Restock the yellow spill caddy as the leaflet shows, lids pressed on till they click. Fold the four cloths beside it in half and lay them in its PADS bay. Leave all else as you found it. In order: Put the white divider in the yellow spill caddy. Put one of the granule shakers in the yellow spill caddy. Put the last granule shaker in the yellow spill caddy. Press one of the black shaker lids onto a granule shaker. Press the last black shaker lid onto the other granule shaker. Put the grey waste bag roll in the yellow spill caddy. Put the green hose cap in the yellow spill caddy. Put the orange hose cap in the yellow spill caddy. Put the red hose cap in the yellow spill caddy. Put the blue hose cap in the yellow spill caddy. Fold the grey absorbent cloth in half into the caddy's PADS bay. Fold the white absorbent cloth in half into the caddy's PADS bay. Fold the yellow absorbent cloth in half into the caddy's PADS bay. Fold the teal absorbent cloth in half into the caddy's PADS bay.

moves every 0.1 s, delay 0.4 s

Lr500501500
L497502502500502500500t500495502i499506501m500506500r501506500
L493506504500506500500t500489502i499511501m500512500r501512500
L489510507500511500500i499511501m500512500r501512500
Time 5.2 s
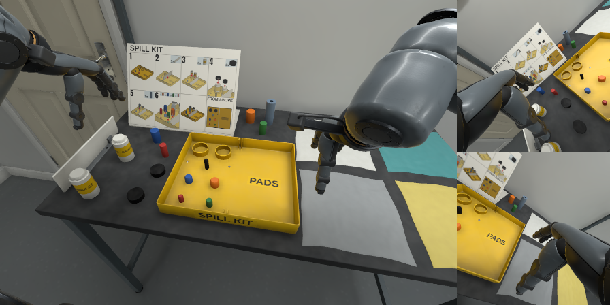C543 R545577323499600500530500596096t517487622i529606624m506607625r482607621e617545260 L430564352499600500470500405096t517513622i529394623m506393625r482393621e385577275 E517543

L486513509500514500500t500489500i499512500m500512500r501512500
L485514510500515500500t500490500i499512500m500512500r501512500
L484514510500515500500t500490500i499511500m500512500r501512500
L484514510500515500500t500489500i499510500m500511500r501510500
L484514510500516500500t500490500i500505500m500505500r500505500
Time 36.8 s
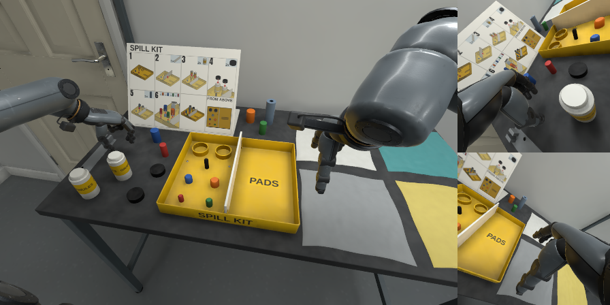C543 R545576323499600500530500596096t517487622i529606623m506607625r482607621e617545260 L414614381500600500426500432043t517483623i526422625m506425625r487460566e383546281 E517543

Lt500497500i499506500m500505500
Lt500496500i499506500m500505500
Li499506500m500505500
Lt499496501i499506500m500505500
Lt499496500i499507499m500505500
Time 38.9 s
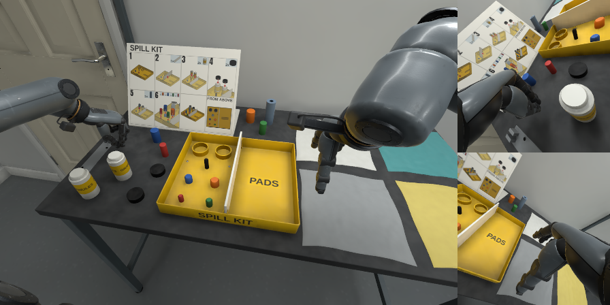C543 R545576323499600500530500596096t517487622i529606623m506607625r482607621e617545260 L414614381500600500426500432000t516462624i524451624m506450624r487460565e383546281 E517543

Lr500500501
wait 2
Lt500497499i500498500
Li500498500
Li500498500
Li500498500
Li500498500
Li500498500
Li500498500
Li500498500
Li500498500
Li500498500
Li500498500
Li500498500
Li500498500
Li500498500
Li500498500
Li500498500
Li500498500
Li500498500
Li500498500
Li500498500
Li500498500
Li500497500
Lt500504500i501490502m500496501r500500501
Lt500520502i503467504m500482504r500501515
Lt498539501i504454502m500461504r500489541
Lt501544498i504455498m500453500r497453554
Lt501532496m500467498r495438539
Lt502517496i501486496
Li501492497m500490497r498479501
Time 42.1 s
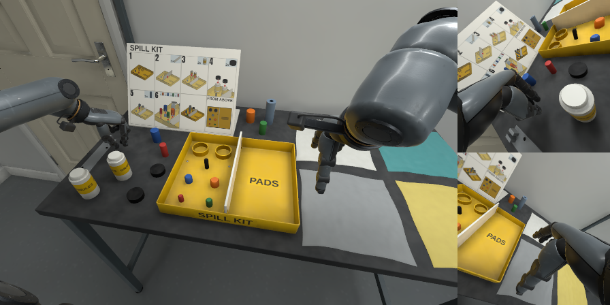C543 R545576323499600500530500596096t517487622i529606623m506607625r482607621e617545260 L414614381500600500426500432019t516473625i525434628m506439627r487462574e383546281 E517543

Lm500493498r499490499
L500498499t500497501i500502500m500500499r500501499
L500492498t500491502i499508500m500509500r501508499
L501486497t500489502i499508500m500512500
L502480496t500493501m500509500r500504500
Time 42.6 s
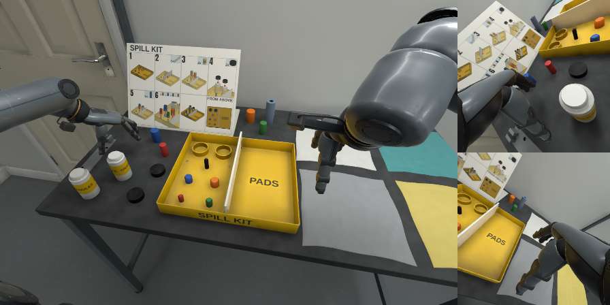C543 R545576323499600500530500596096t517487622i529606623m506607625r482607621e617545260 L414614381500600500426500432096t517512622i529399625m506396625r483400622e383546281 E517543

L501475495t500496500i500500499r500502500
L501476492500499500500t500497500i500500499m500502500
L503480489500498500500
L506489482500497500500t500495501i500503501m500502500
L508496477500496500500t500500499i500500501m500500499
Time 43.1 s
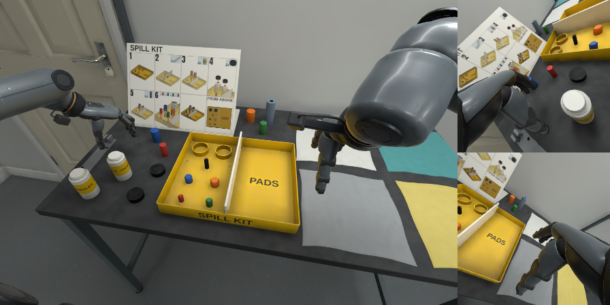C543 R545576323499600500530500596096t517487622i529606624m506607625r482607621e617545260 L414607379500600500426500432079t517502624i528407625m506406625r483407621e384541279 E517543

L507499475500495500500t500495500i500504500m500502499e517462487
L506500475500494500500t500487500i499509500m500504500e511474484
L505501476499494500500t500501499i500498499m500499500e509480484
L504504479499495499500t500505499e506486486
L502512486499497499500i501494499m500497500e499498493
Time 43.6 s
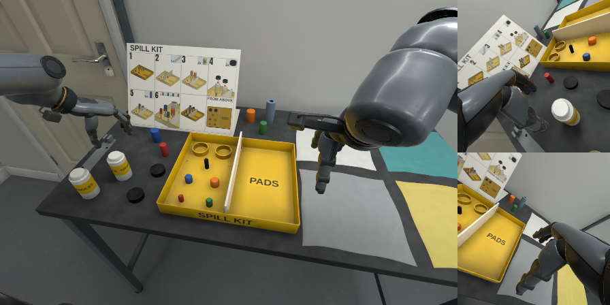C543 R545576323499600500530500596096t517487622i529606623m506607625r482607621e617545260 L416600370499600501431500428073t517498624i528408626m506408624r483408621e391518275 E517543

L501520494i500498500e493508500
L501525498500500500500e490514505
L500525500e491515506
L500519500e494512506
L500512500
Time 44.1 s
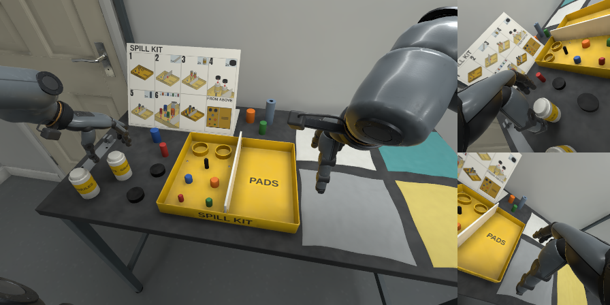C543 R545576323499600500530500596096t517487622i529606623m506607625r482607621e617545260 L418603360500600500437500422074t517498623i528408624m506407624r483408621e394508268 E517543

hold
hold
hold
Lt500498500m500501500
Lt500492500i499506500m500506500r500505500
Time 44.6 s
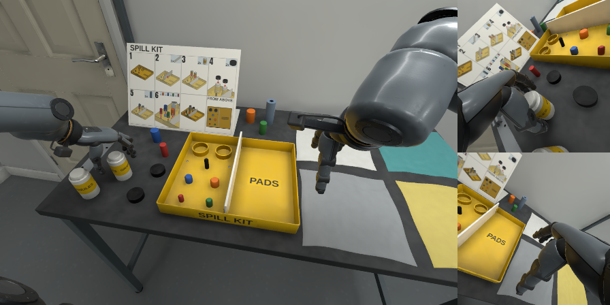C543 R545576323499600500530500596096t517487622i529606623m506607625r482607621e617545260 L419614359500600500437500422075t517499623i528407625m506407624r483408621e391515270 E517543

Lt500487500i499511500m500512500r501511500
Lt500488500i499511500m500512500r501511500
Lt500495500i499510500m500506500r501510500
Lt500497500i500505500m500505500r500505500
Lt500500501i500501500m500501500
Lt500494500i500502500m500503500
Lt499500500i500501500m500501500
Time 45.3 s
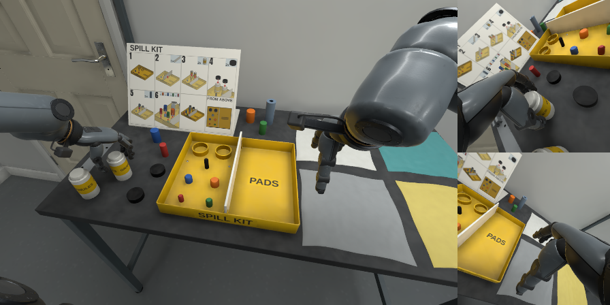C543 R545576323499600500530500596096t517487622i529606623m506607625r482607621e617545260 L419613360500600500437500422054t517488623i527417625m506418624r484417621e390515270 E517543

Lt500494499i500505499m500502500
Lt500501500i500501500m500501500
hold
Li500499500
hold
